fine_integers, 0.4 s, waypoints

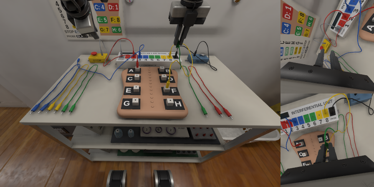R 562 -156 194, 22 -1 -98, -3 -100 0, 11. L 604 190 213, 70 5 -71, -69 -21 -69, 20. Base. Head 0 46. Camera 121 0 345, 70 0 -72, 0 -100 0
56232,-15639,19371,31187,-470,3430,1079,60422,18961,21330,-19684,15569,-7640,1972,0,0,0,-15,8010

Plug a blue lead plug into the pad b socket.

63648,-13324,18821,30317,-183,7916,0,62100,27218,18788,-14701,19034,-5288,1972,1,1,-2,-17,8005
